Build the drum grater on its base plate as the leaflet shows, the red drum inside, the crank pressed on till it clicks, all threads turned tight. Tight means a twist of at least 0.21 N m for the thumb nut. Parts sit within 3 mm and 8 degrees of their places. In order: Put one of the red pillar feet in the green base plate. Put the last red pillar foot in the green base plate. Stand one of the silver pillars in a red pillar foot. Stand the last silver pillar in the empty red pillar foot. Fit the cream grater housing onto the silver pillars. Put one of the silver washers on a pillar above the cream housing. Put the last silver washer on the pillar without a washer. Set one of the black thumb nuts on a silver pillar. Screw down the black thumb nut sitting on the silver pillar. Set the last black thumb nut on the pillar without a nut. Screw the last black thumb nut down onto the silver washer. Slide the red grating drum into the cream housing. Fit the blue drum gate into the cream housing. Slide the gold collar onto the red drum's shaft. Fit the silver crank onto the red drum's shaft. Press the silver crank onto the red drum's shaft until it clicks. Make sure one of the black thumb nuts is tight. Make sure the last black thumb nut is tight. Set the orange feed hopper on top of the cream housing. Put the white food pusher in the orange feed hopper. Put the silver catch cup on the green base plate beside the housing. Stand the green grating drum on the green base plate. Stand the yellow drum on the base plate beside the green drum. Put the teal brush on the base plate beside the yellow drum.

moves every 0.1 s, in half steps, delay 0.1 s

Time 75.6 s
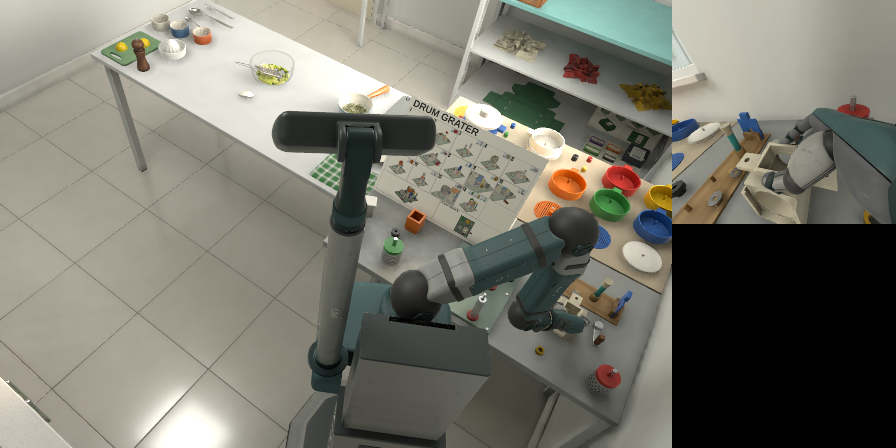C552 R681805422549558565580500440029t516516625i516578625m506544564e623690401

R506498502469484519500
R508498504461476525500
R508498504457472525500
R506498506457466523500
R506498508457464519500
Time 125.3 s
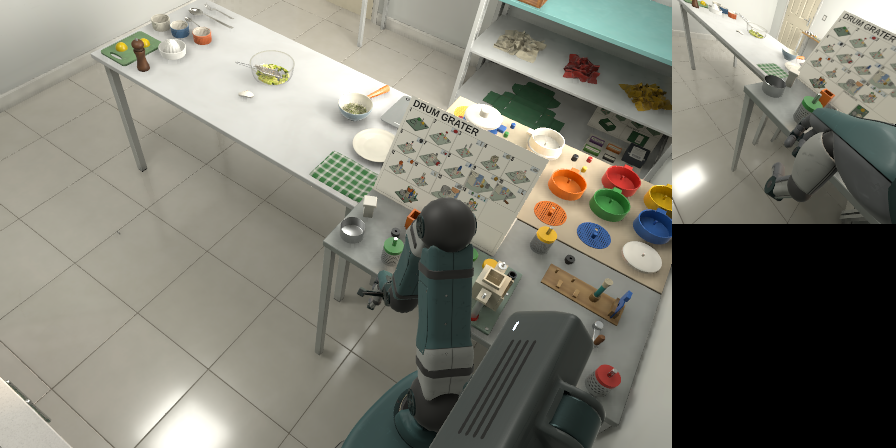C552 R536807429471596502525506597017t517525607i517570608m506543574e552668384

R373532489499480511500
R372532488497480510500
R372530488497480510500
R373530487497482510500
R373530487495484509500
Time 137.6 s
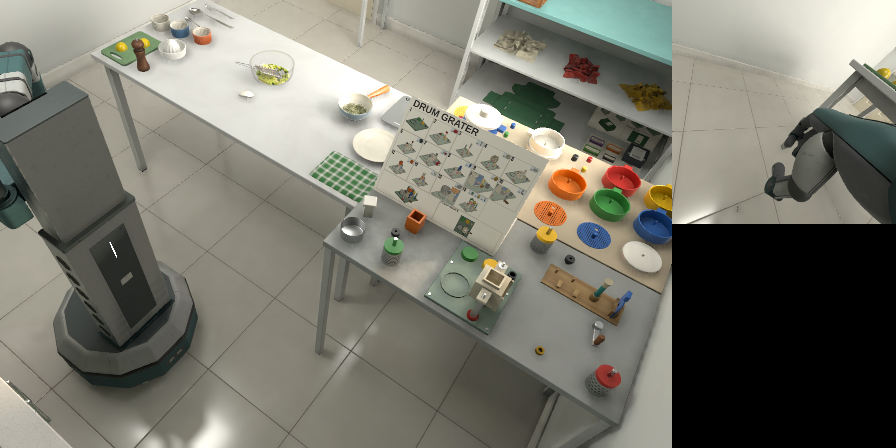C552 R235882644486599496482501598017t517525607i517569608m506543574e258746598

R551468551507482479500
R534480533505490487500
R519490515
R510496506501498497500
R504498503
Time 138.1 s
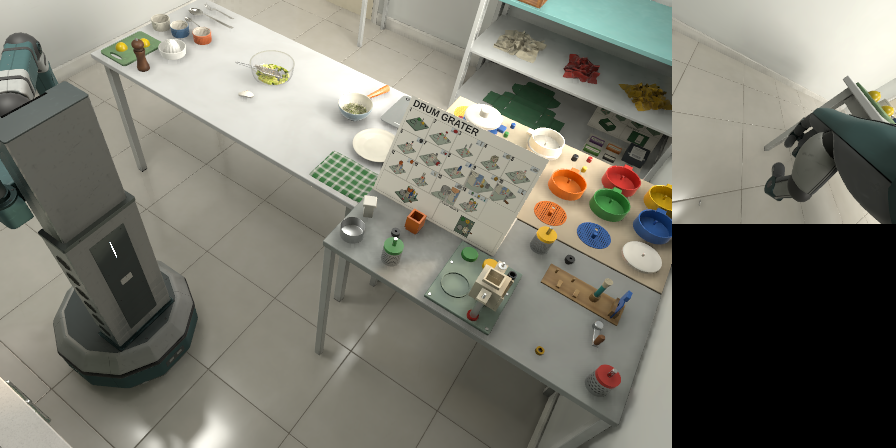C552 R245876654499600500472500596017t517525607i517570608m506543574e265739602

hold
R501500502
hold
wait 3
R499506498
R500514500e500514500
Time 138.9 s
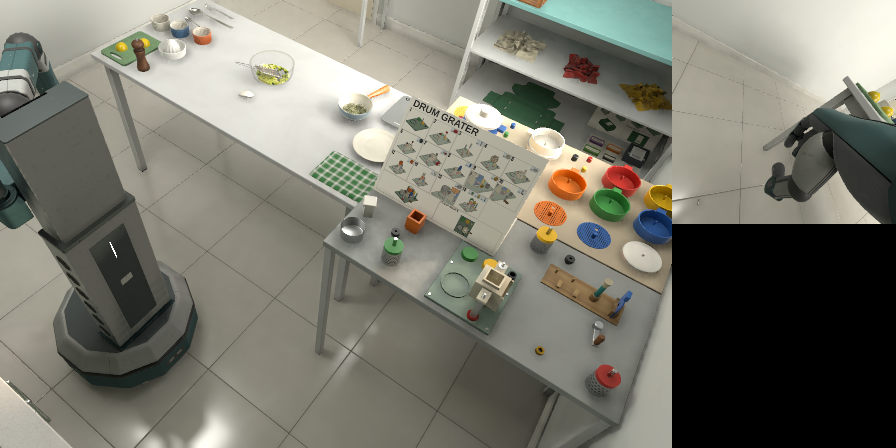C552 R246876655500600500471500596017t517525607i517570608m506543574e265739602

R500520500e500520500
R500526500e500526500
R500530500e500530500
R500538500e500538500
R500544500e500544500
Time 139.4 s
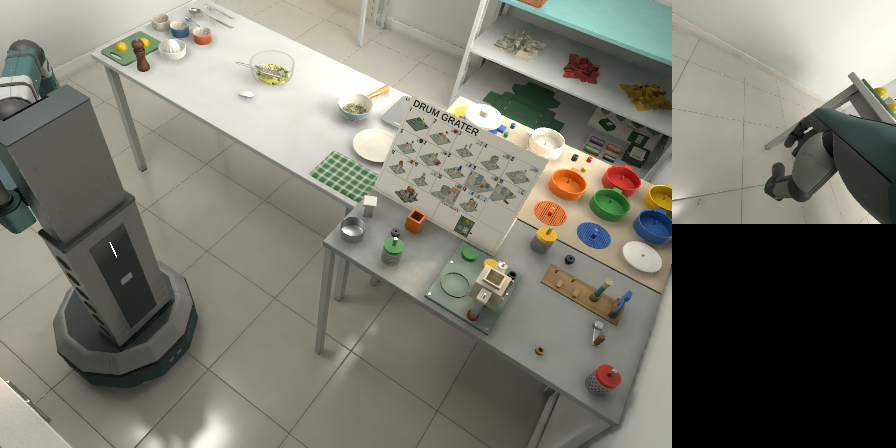C552 R246882655500600500471500596017t517525607i517570608m506543574e265745602

R500552500e500552500
R500550500e500550500
R500546500e500546500
R500544500e500544500
R500544500e500544500
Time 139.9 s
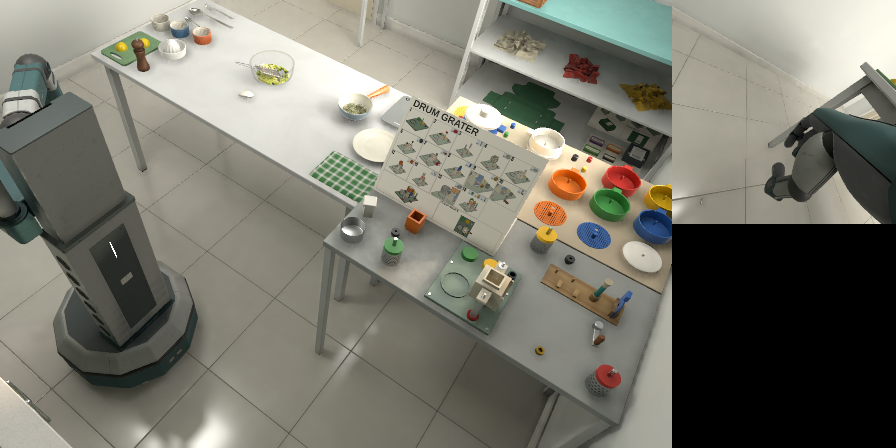C552 R246895655500600500471500596017t517525607i517570608m506543574e265758602

R500542500e500542500
R500542500e500542500
R500544500e500544500
R502546499e500546500
R500542500e500542500
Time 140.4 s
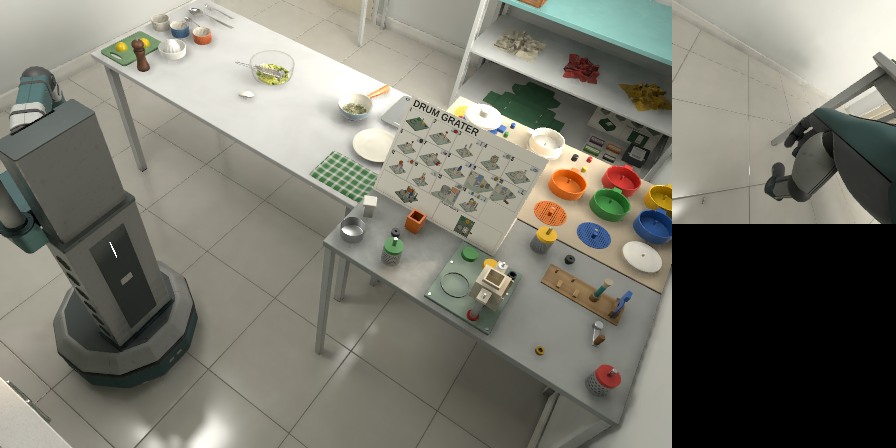C552 R246907655500600500471500596017t517525607i517570608m506543574e265769602

R500540500e500540500
R500540500e500540500
R500540500e500540500
R500540500e500540500
R500540500e500540500
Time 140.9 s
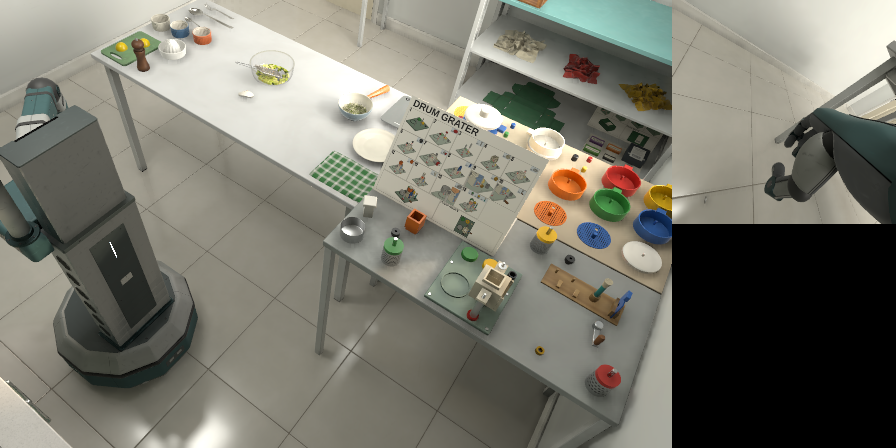C552 R246917655500600500471500596017t517525607i517570608m506543574e265780602

R500538500e500538500
R500536500e500538500
R500532500e500532500
R500532500e500532500
R500532500e500532500
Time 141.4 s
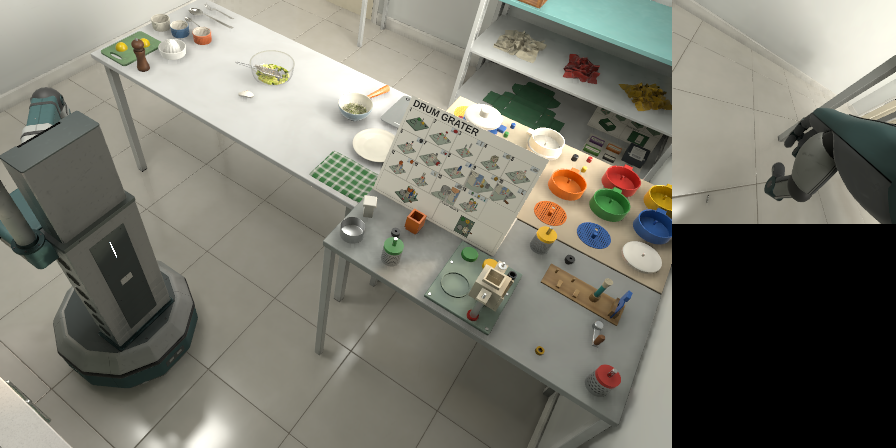C552 R246927655500600500471500596017t517525607i517570608m506543574e265790602

R500532500e500532500
R500532500e500532500
R500532500e500532500
R502532499e501532502
R500534500e500534500
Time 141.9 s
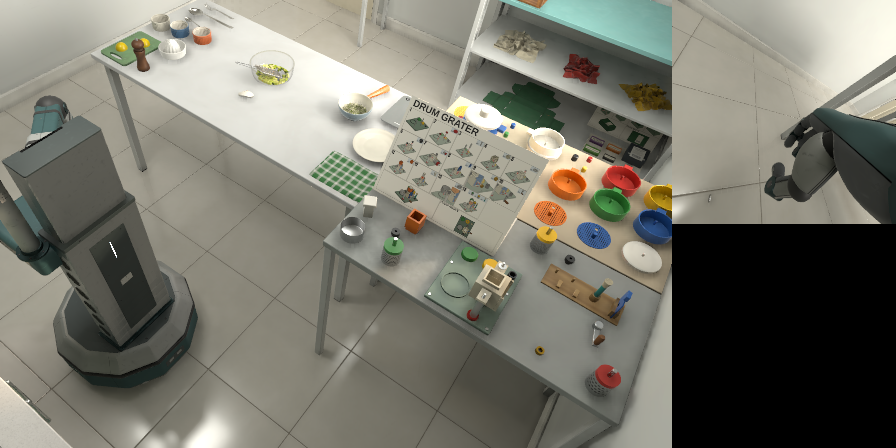C552 R246935655500600500471500596017t517525607i517570608m506543574e265798602

R500538500e500538500
R500540500e500540500
R500540500e500540500
R500538500e500538500
R500536500e500536500
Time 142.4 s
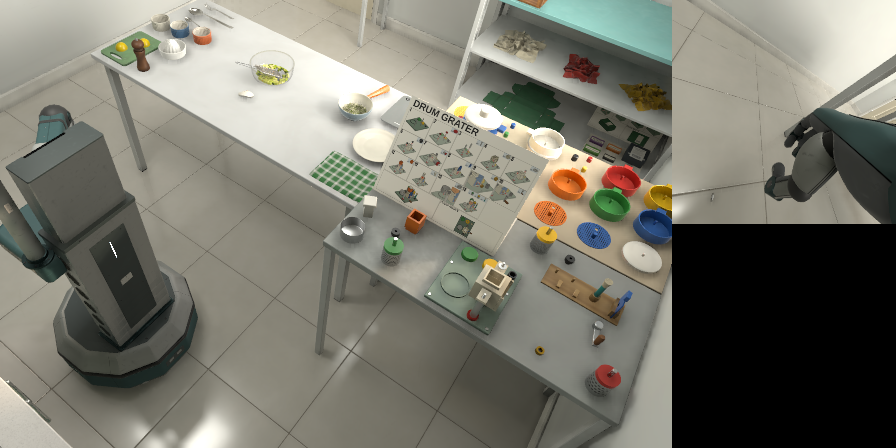C552 R246945655500600500471500596017t517525607i517570608m506543574e265808602

R500536500e500536500
R500536500e500536500
R500536500e500536500
R500536500e500536500
R500538500e500538500
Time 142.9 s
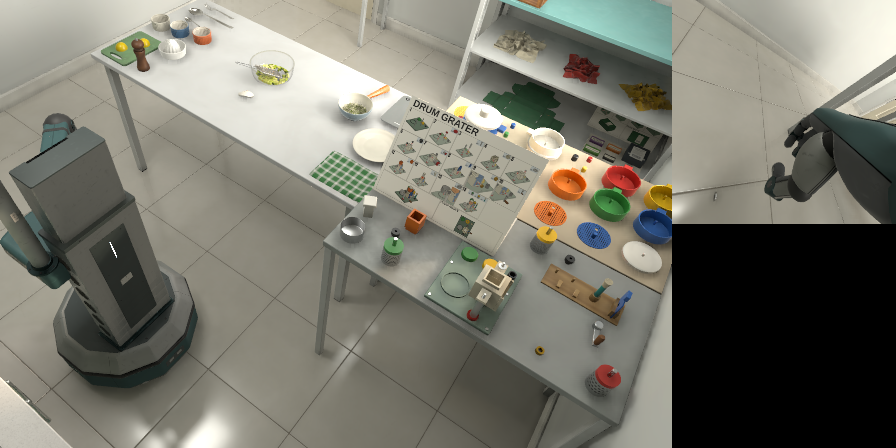C552 R246955655500600500471500596017t517525607i517570608m506543574e265818602

R500538500e500538500
R500536500e500536500
R500532500e500532500
R500530500e498530501
R500538500e500538500
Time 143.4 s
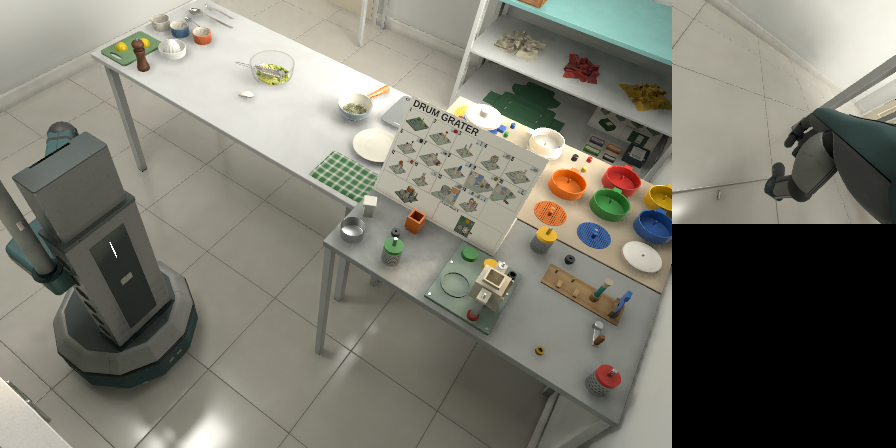C552 R246964655500600500471500596017t517525607i517569608m506543574e265827602

R500542500e500542500
R500538500e500538500
R500530500e501530502
R500526500e499526503
R500520500
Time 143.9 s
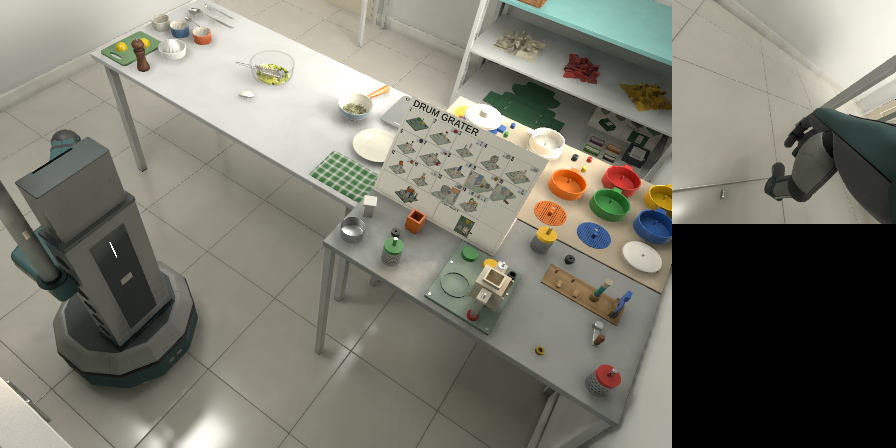C552 R246973654500600500471500596017t517525607i517569608m506543574e265836602

R500510500e500510500
R500504500
hold
hold
hold
R500504500e500504500
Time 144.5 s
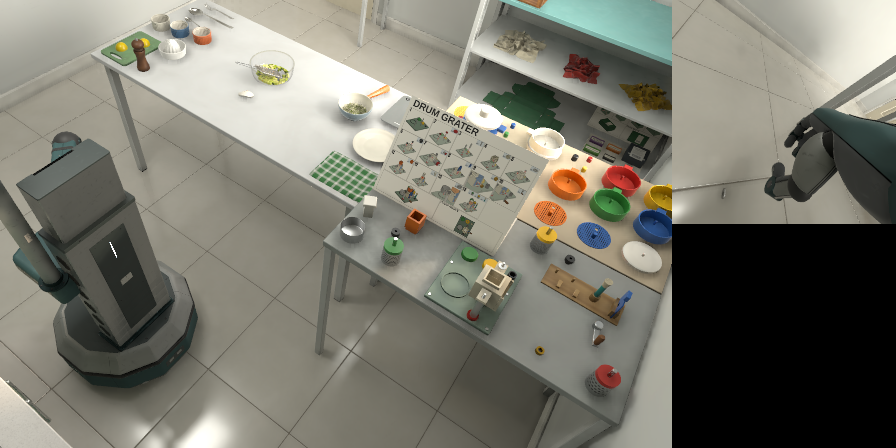C552 R246975654500600500471500596017t517525607i517570608m506543574e265839602

R500514500e500514500
R500526500e500526500
R500538500e500538500
R500548500e500548500
R500552500e500552500
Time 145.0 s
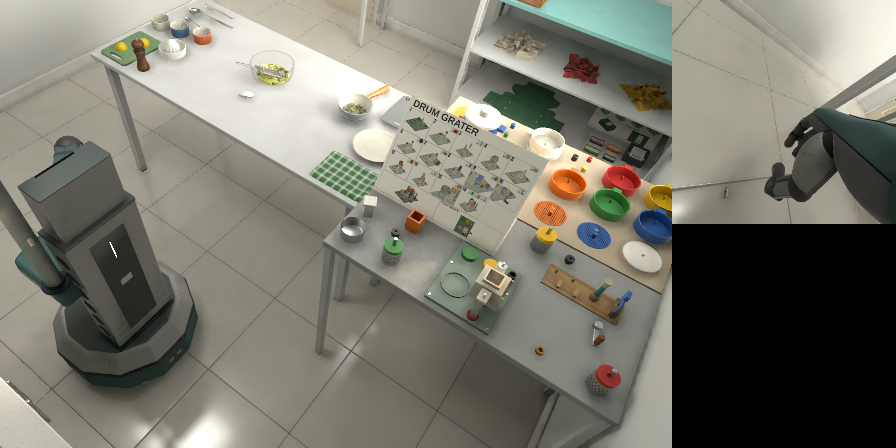C552 R246982654500600500471500596017t517525607i517570608m506543574e265844602

R500548500e500548500
R500544500e500544500
R500542500e500542500
R500544500e500544500
R500544500e500544500
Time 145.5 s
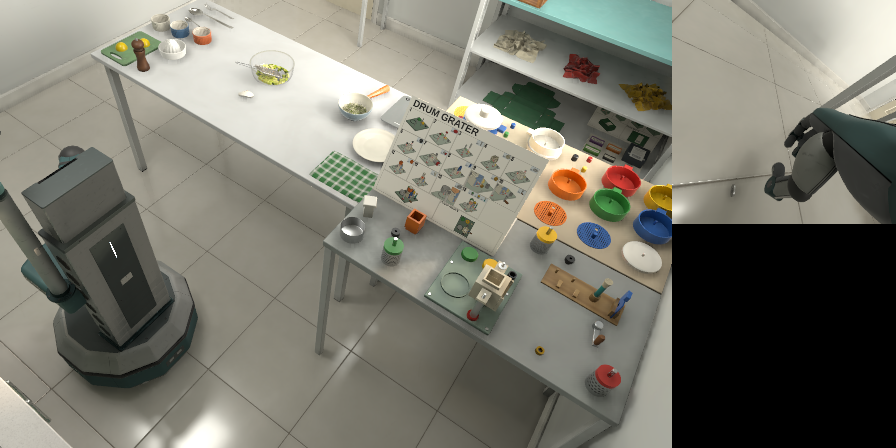C552 R245994654500600500471500596017t517525607i517570608m506543574e265857602

R502544499e500544500
R500542500e500542500
R500542500e500542500
R500540500e500540500
R500540500e500540500
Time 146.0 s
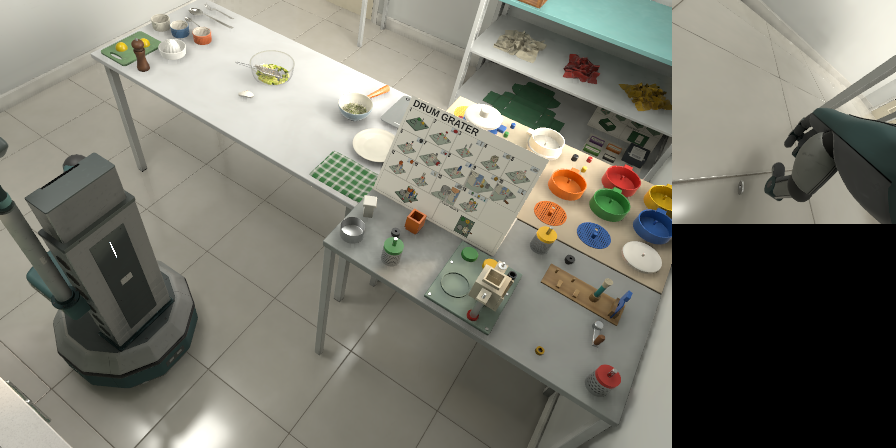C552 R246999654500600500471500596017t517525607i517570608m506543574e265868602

R500540500e500542500
R500538500e500538500
R500534500e501536502
R500530500e501528502
R500518500e499520503
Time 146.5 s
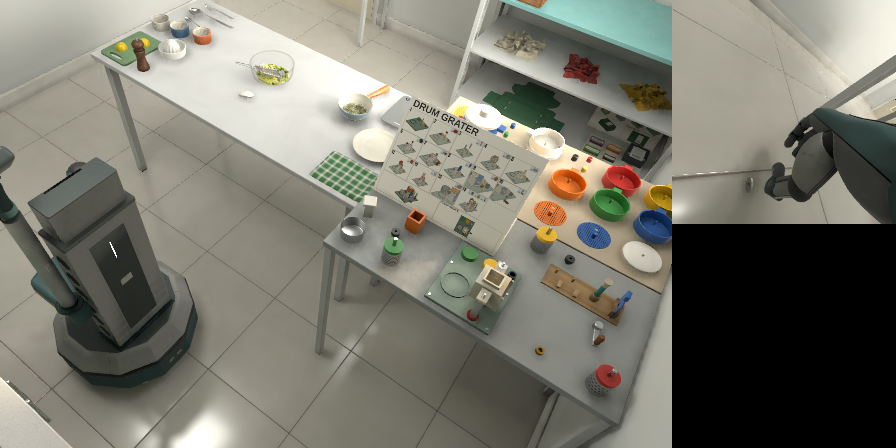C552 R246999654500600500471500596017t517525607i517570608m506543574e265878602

hold
hold
R500502500
hold
hold
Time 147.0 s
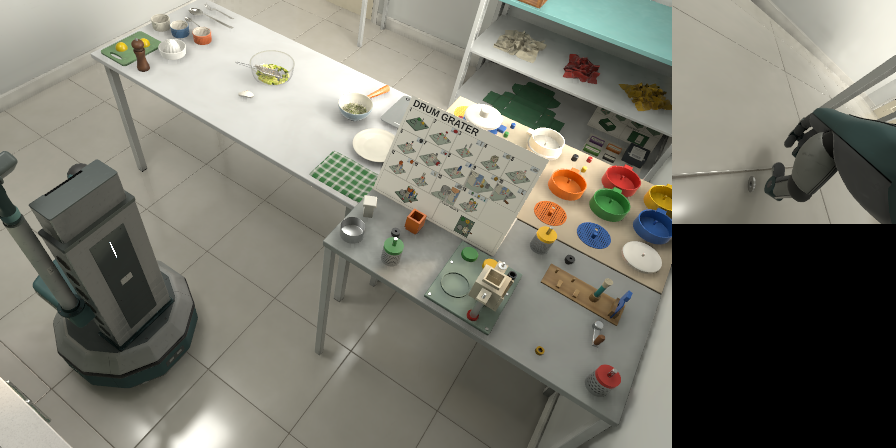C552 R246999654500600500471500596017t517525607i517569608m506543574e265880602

R498522496
R499546494500498500500
R497562490
R497564490502498499500
R498562492
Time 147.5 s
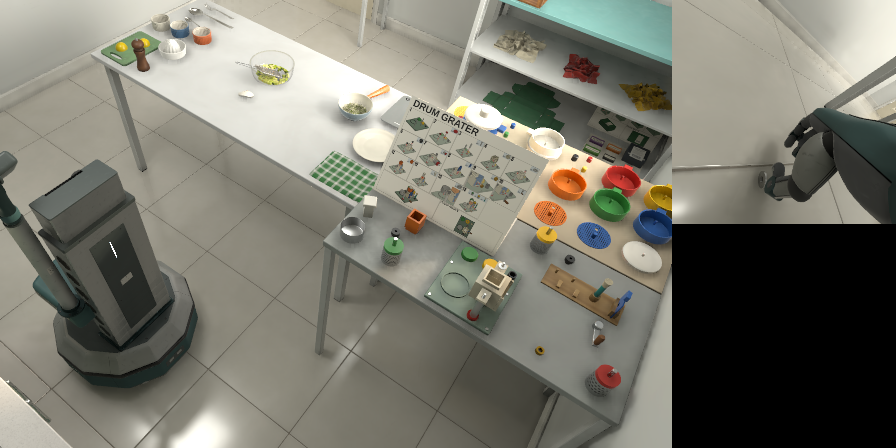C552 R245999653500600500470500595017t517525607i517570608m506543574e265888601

R499554494
R499542498500500500500
R503532501
R505518506
R509508509500502500500
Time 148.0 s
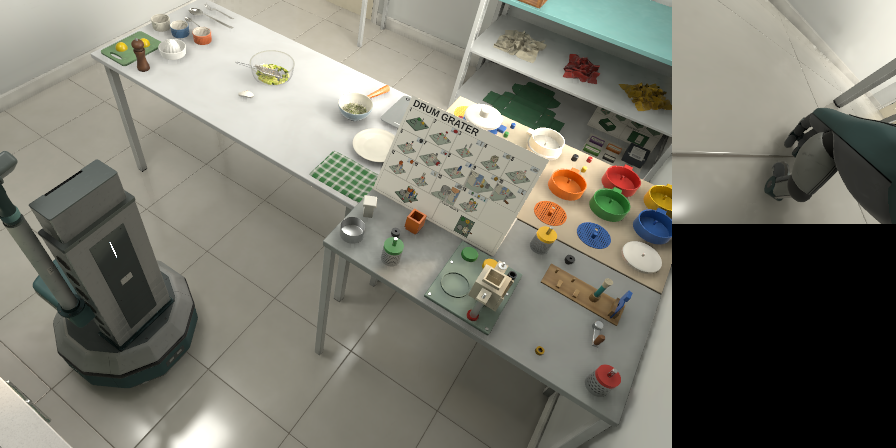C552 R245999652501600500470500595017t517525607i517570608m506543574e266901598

R508500512
R510500511500502500500
R510500511500502500500
R509500509500502500500
R511498504500502500500
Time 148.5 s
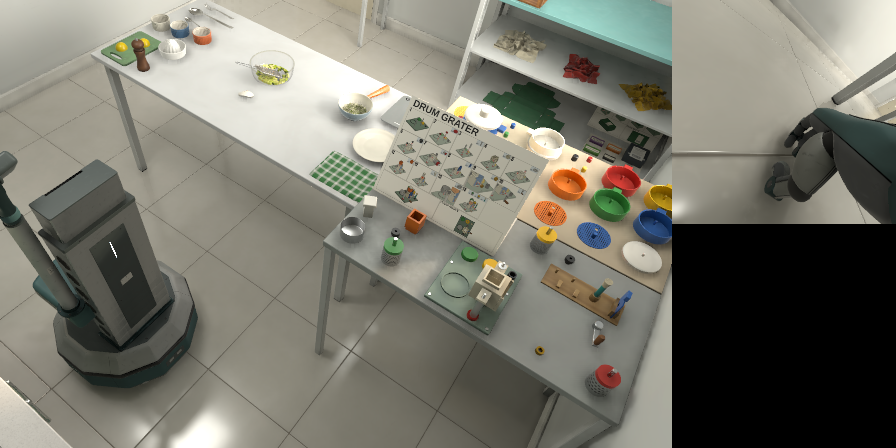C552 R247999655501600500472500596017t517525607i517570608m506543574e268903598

R513496496500502500500
R515494490500502500500
R514494489500502500500
R514494489500502500500
R514494487500502500500
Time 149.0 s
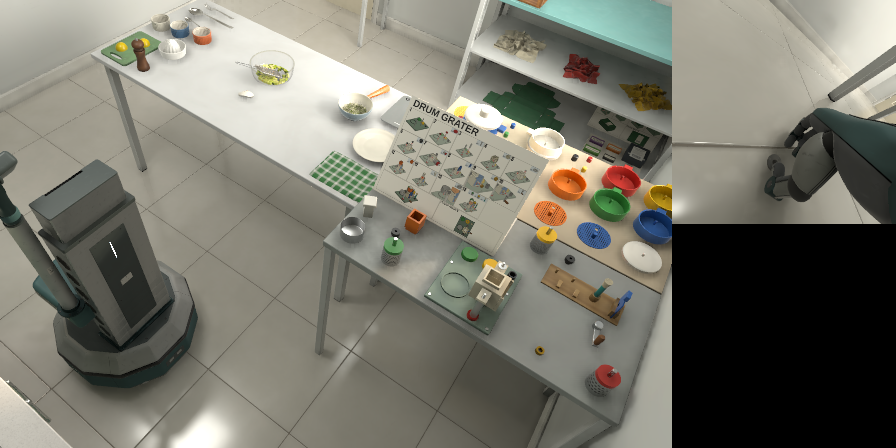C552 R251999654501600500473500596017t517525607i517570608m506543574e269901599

R511496490500502500500
R506498495
R504500498
hold
hold
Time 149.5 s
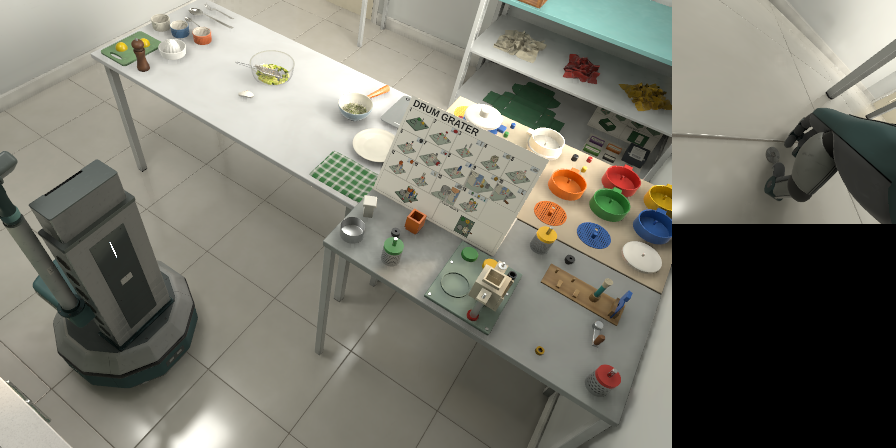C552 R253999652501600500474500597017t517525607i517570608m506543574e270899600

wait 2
R495510504
R491522509
R492526506
R496522502
R500514500
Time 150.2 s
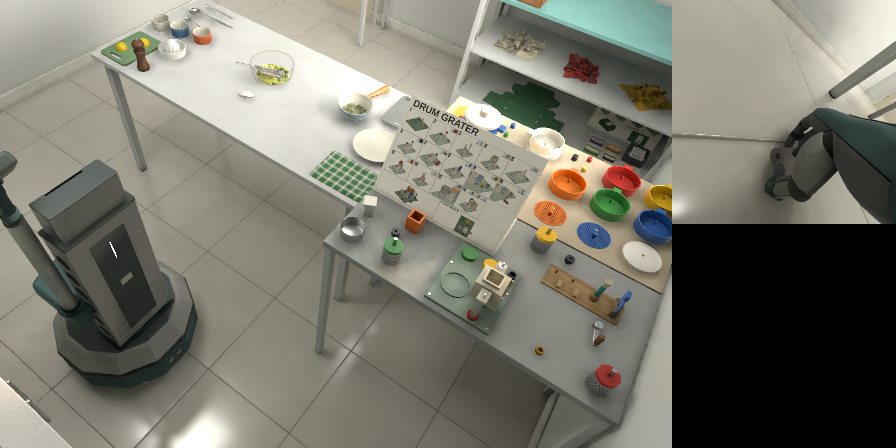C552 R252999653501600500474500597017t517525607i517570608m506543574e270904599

hold
R500504500500500500500
hold
Ri500501501
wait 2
R499500498t500502499i500499500
R498498496t500504499i500497500m500500498
R499500498t500506498i501495498m500500497
R500502500t500506498i501495498m500500497
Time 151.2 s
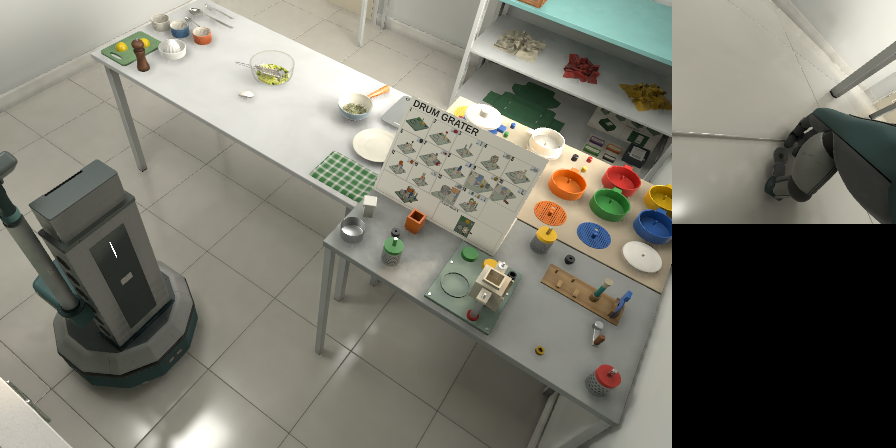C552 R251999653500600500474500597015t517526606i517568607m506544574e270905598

Rt500499501i500501501m500500501
hold
Rt500496502i499503502
Ri499503501
hold
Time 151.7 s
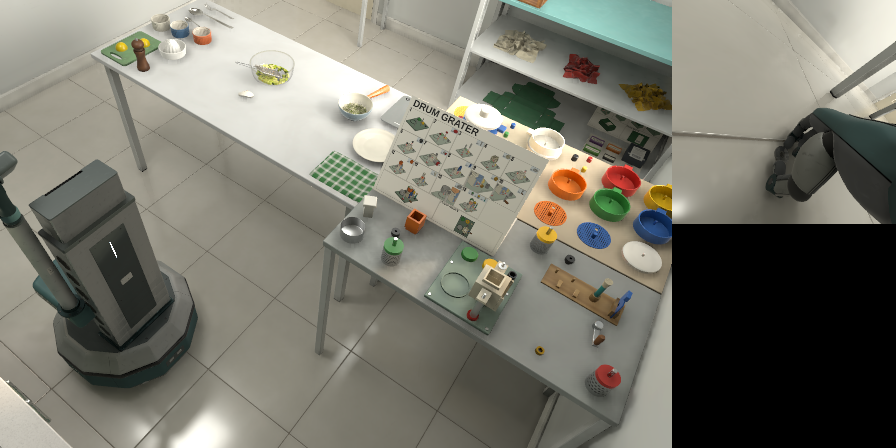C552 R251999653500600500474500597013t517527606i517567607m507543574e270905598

Rt500501500i500499501
Rt500504500i500496501
Rt500505500
Ri501495500
Ri501495500
Rt500498499i500499499
Rt500501498i500497498m500500499
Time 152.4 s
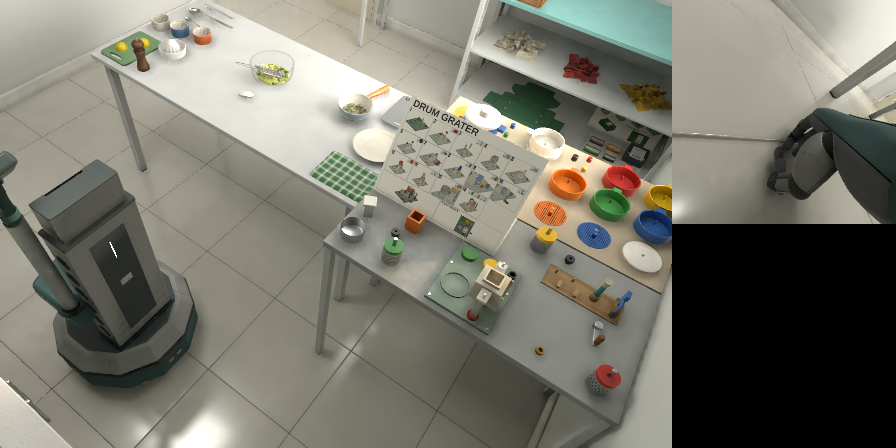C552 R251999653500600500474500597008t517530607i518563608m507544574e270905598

Rt501502498m500500497
hold
Rt501504499i501496499m500500497
Rm500500497
Rt501504498i501495498m500500497
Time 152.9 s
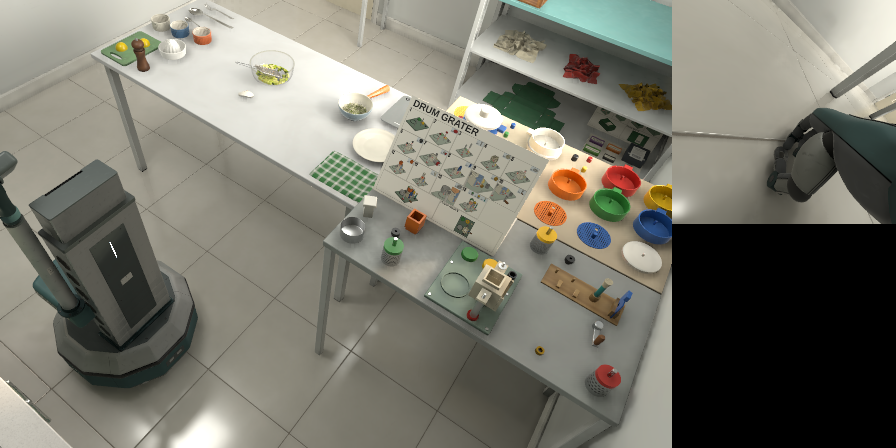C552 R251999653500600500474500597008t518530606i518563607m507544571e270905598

Rt501505498i501494498m500500497
hold
R500494500m500500497
R500482500
R500472500
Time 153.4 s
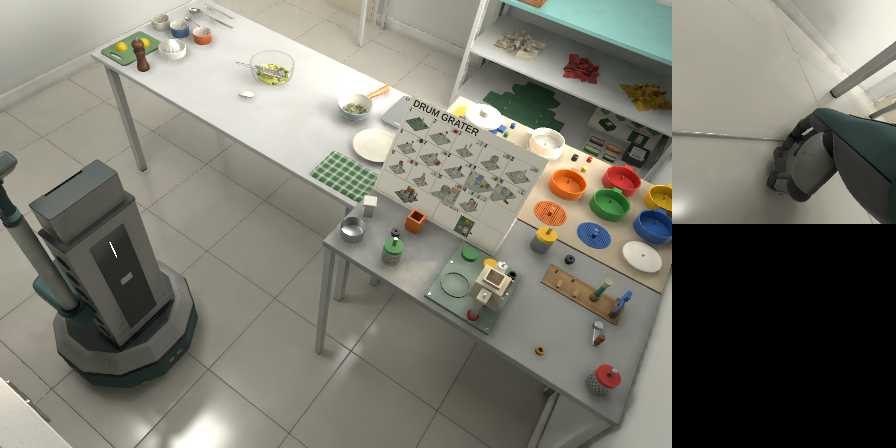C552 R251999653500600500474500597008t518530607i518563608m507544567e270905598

R504468498500502500500t500506497m500501498
R512452497
R519434493500504500500
R524418490500504500500
R528412489498506501500
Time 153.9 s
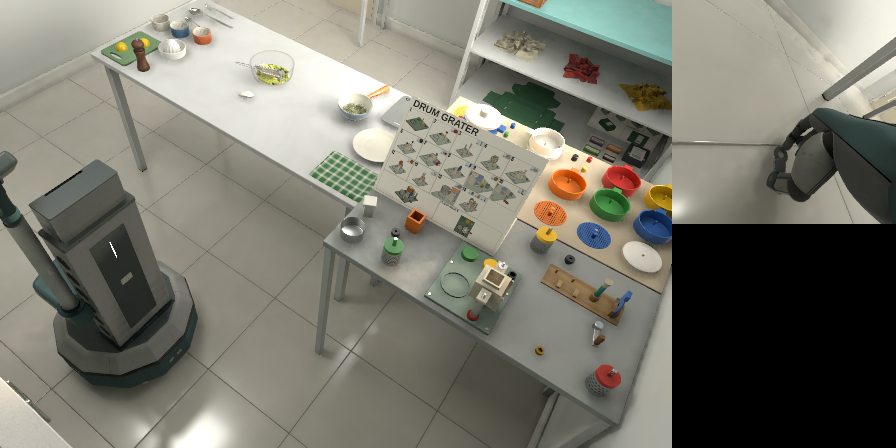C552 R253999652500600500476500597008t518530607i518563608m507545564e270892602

R531412487498506501500
R535418485500506500500
R545420483499508498500
R557416479497510499500
R564412476500514500500
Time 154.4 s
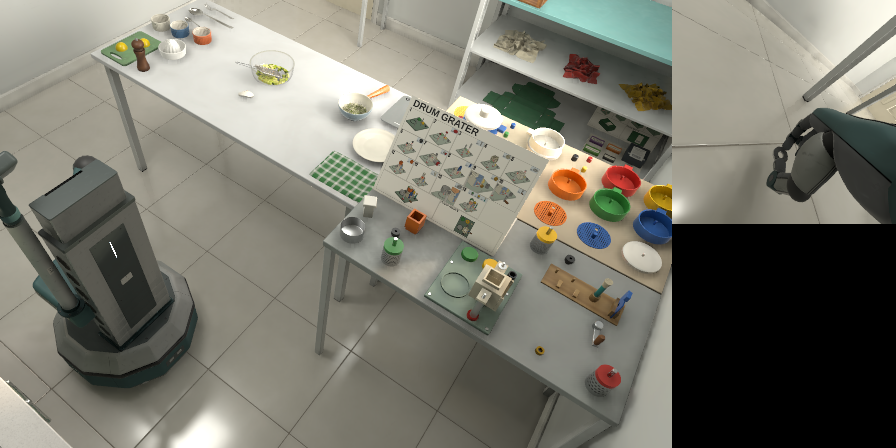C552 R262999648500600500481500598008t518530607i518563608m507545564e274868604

R567412474500514500500
R569410473499514498500
R569410473497514499500
R569410473498516501500
R567412474500516500500
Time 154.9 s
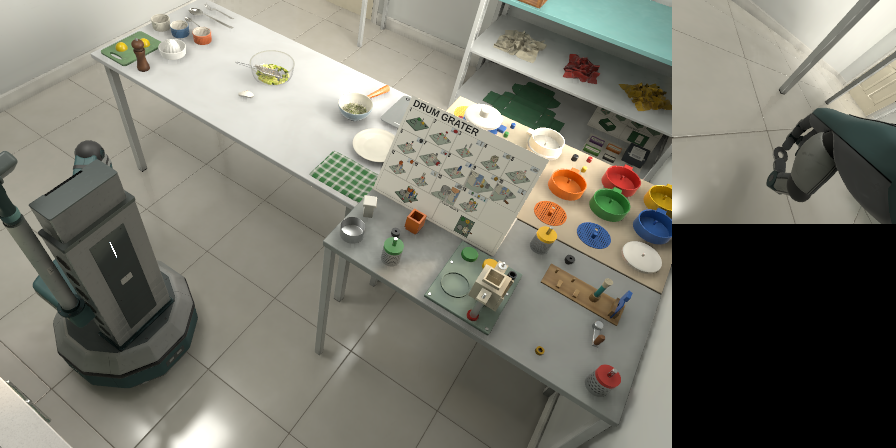C552 R279984641500600500494500600008t518530607i518563608m507545564e285844599

R569410473500516500500
R569410473499516498500
R570410475497516499500
R570412475497518499500
R569410473500518500500
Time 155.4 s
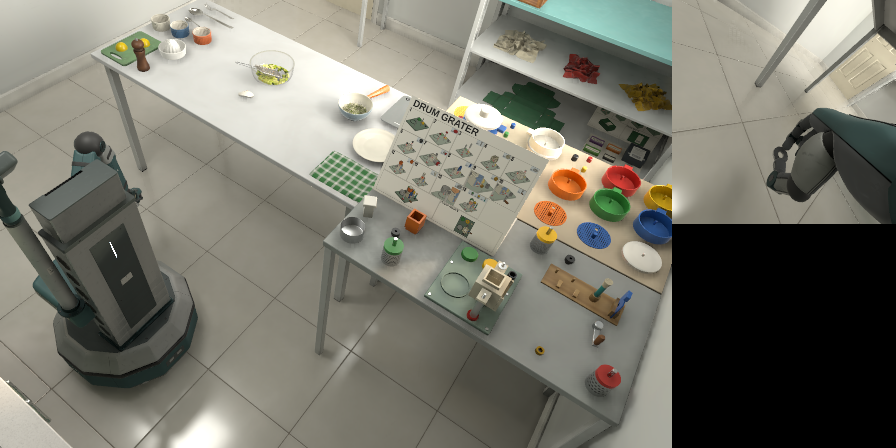C552 R296960634500600500508500600008t518530607i518563608m507545564e296822585

R569410473500518500500
R570410475499518498500
R572410474499518498500
R571410472499518498500
R571410472500520500500
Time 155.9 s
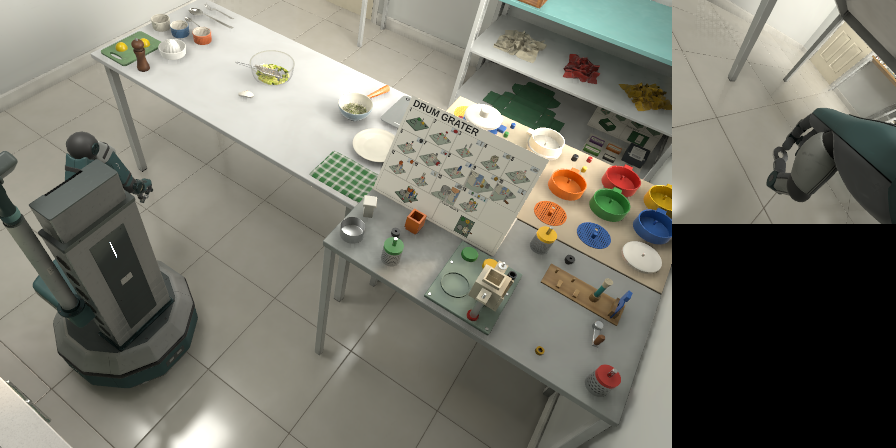C552 R313937627500600500524500597008t518530607i518563608m507545564e301804563

R567414474498518501500
R564420476497516499500
R551436482499512498500
R536456487500510500500
R523478493
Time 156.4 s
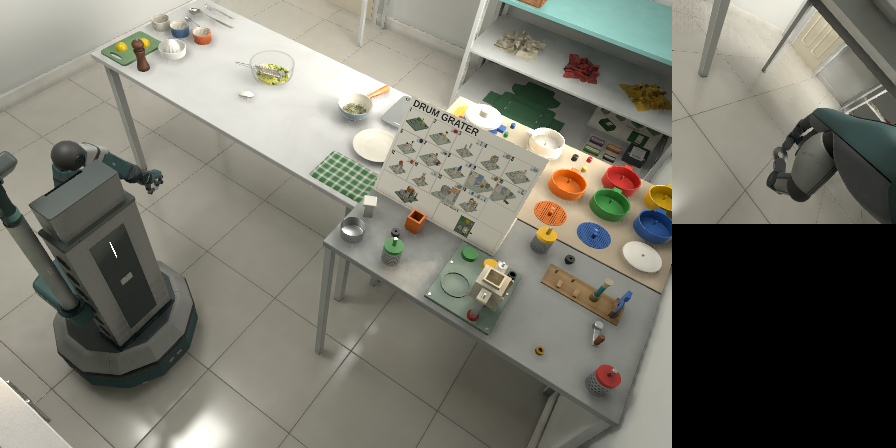C552 R328916621500600500539500592008t518530607i518563608m507545564e299795542

R513490496
R505496497
R502498499500500500500
hold
hold
hold
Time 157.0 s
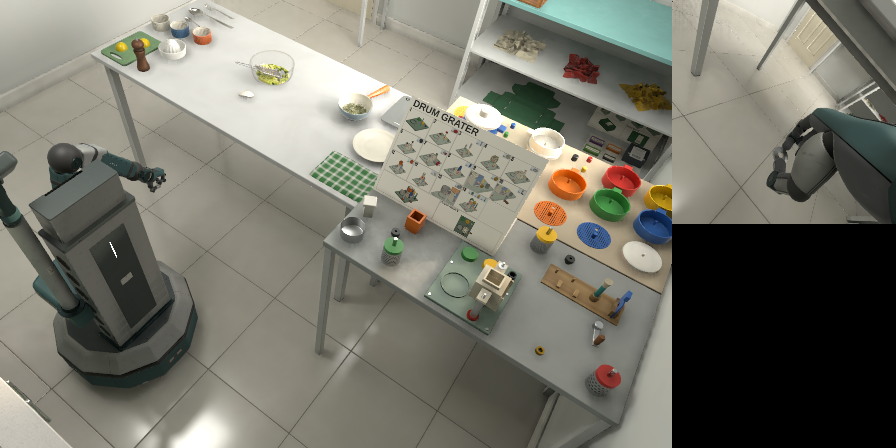C552 R331913620500600500541500591008t518530607i518563608m507545564e299794539

hold
R500496500
R500488500e500490500
R500482500e501480502
R500476500e502472504
R500470500e501468502
R500462500e500462500
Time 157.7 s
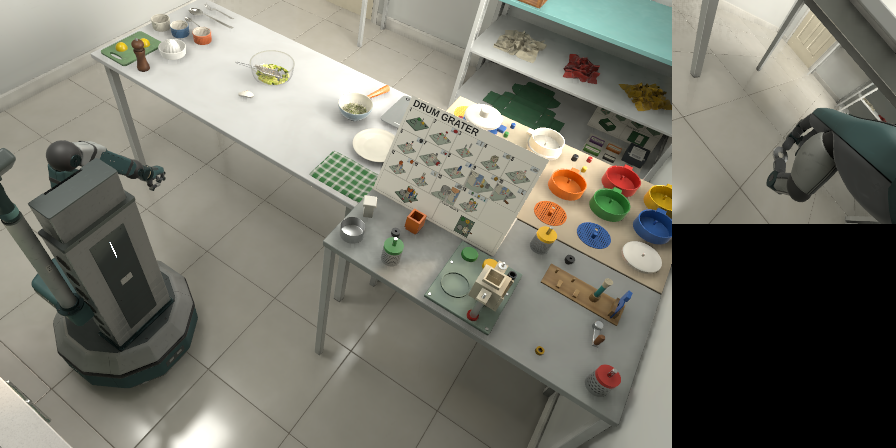C552 R331909620500600500541500591008t518530607i518563608m507545564e299791539

R500458500e499458498
R500452500e497456495
R500448500e497456493
R500450500e497456495
R500454500e499456498
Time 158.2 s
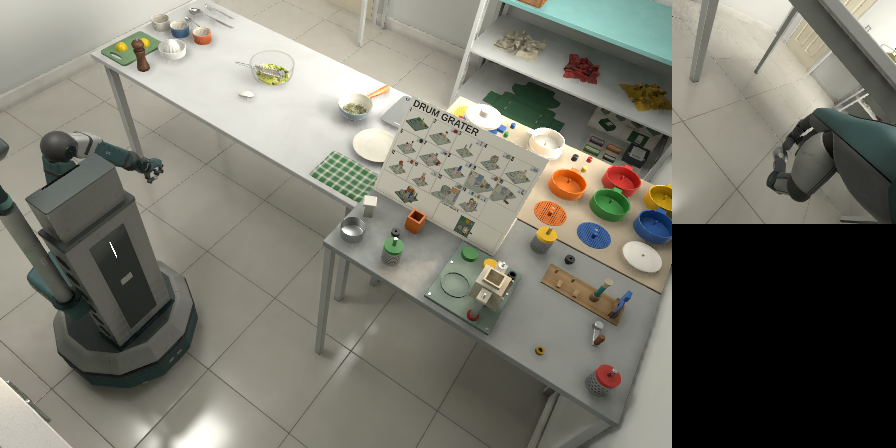C552 R331898620500600500541500591008t518530607i518563608m507545564e298780538

R500458500e500456500
R500458500e501458502
R500458500e500458500
R500456500e499458498
R500458500e500458500
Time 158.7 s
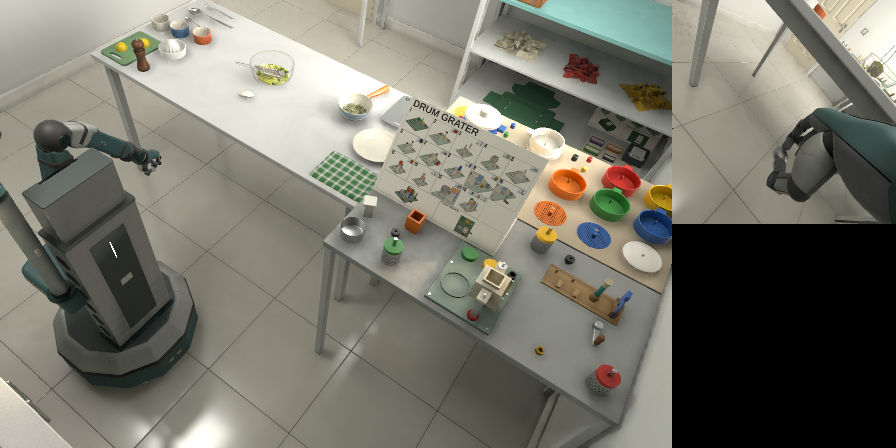C552 R331886620500600500541500591008t518530607i518563608m507545564e298769538

R500458500e500458500
R500458500e501458502
R500460500e501458502
R500460500e501458502
R500458500e500458500
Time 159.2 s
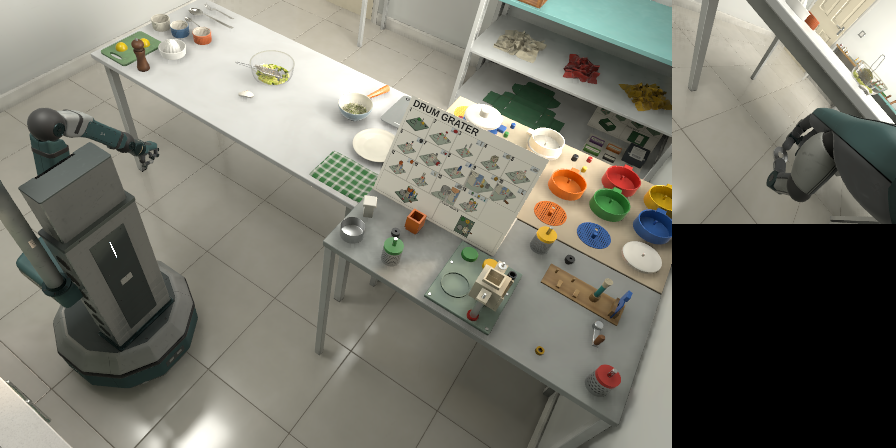C552 R331875620500600500541500591008t518530607i518563608m507545564e298758538

R500456500e499456498
R500458500e500458500
R500458500e500458500
R502458499e500458500
R502458499e501458502
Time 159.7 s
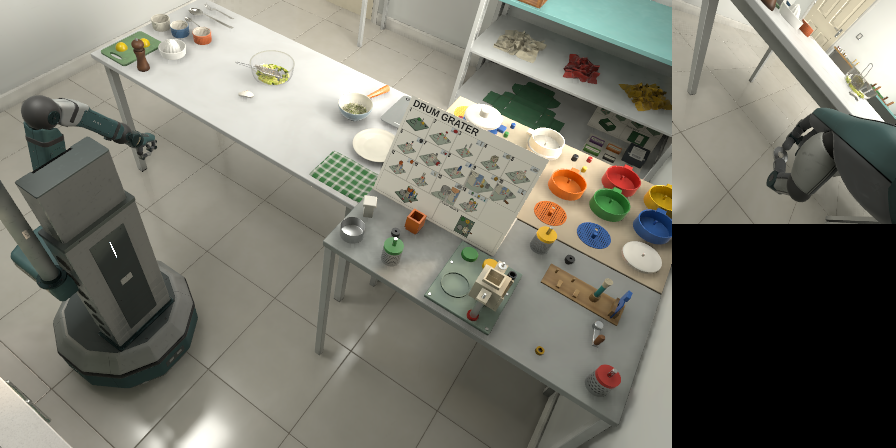C552 R331864620500600500541500591008t518530607i518563608m507545564e298747537

R500456500e500456500
R500456500e500456500
R500458500e501456502
R500458500e500456500
R500458500e500458500
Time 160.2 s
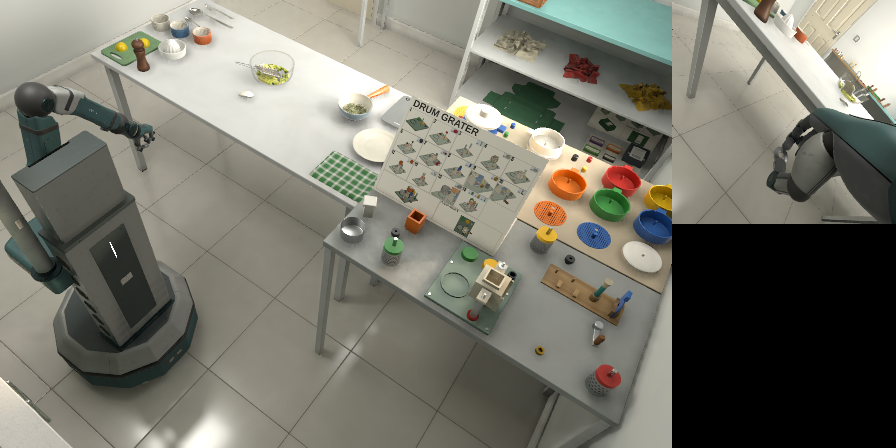C552 R331853620500600500541500591008t518530607i518563608m507545564e298735538

R500458500e500458500
R500458500e500458500
R500456500e499458498
R500458500e500458500
R500458500e501458502
